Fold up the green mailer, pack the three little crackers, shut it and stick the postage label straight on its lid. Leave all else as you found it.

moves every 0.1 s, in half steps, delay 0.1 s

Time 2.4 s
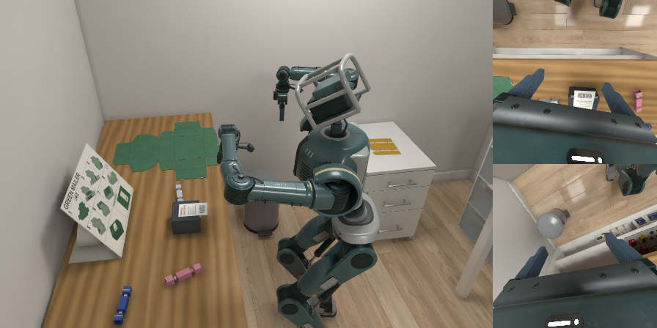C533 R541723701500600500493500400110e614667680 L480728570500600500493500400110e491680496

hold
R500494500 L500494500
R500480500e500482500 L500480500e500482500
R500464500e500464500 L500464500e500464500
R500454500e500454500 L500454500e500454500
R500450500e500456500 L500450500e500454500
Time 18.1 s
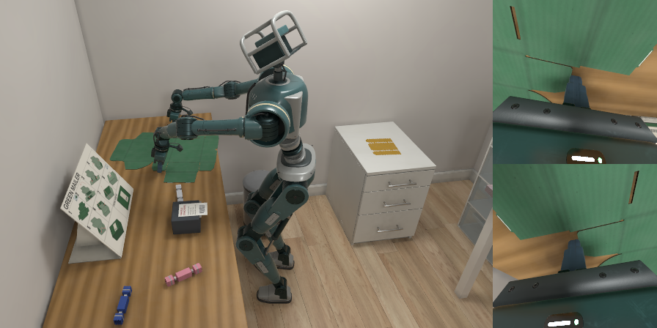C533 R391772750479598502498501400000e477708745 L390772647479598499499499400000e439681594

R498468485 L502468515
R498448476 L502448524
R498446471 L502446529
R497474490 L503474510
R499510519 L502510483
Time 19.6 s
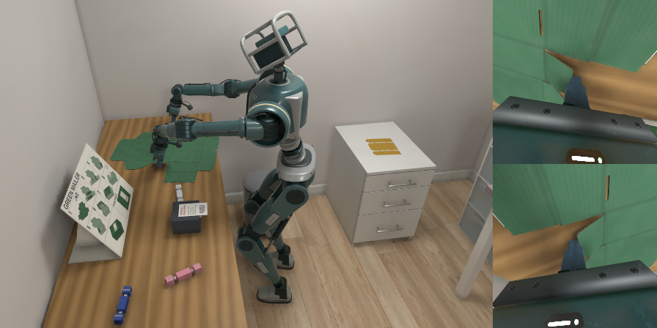C533 R391763746478596482502482402000e477706746 L389764651479596518496518402000e438679586

R499482441475494500500 L500482562525506500500
R501482436487496501500 L503482567513504499500e500502534
R500498434 L505496568e499508556
R499514436 L501512564e504516557
R501530444 L500532555
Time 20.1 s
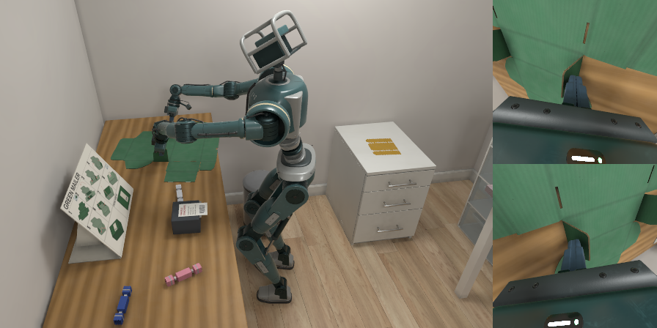C533 R391760729480591463507463407000e477709744 L390759669481591538491537407000e438682590

R500540454 L501542547
R500548468 L502548533
R500546479 L500544521
R500528491 L499526507
R501506497 L501506502
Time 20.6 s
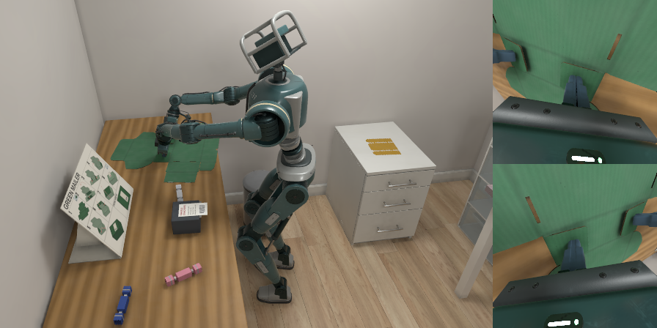C533 R391769718480591463507463407000e477714739 L390769679481591538491537407000e441691603

R502468504e502486520 L503468496
R509426513501500497500 L510426485499500498500
R540418535509500495500 L537420464494498497500e485418449
R574448551516502491500 L571448447484498493500
R593484561519502489500 L591484438480498488500
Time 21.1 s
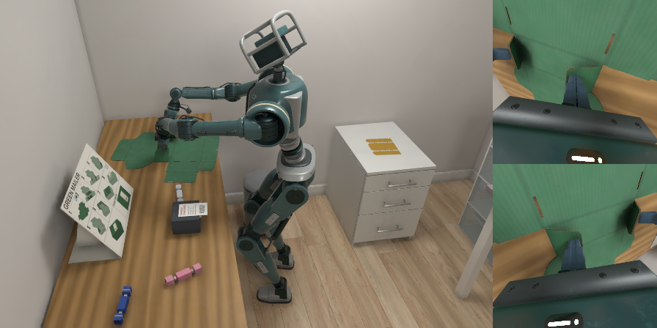C533 R394758721481592465506466406000e480710746 L394758676482591536492535407000e439681596

R599504564519502489500 L597502435480498488500
R602512565520502487500 L599512431478498489500e503462464
R604512564520502487500 L601512431477498488500e504462475
R604512564520502487500 L602512432477498488500e505470479
R602514565522502486500 L600514433477498488500e505476484
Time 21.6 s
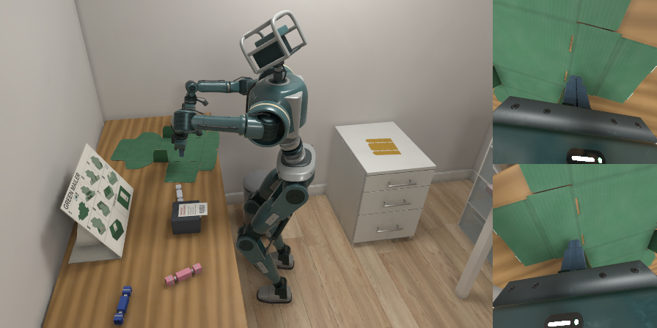C533 R420757737490598483501483401000e499710763 L419757659490598518496518402000e439668585

R598522562520502487500 L598524437477498488500e502486492
R592534554519502489500 L588536444480498488500e500498500
R560552533512500493500 L559552465487498493500
R524564510504500495500 L526562490e493544513
R504554500 L505554502498500496500e494552506
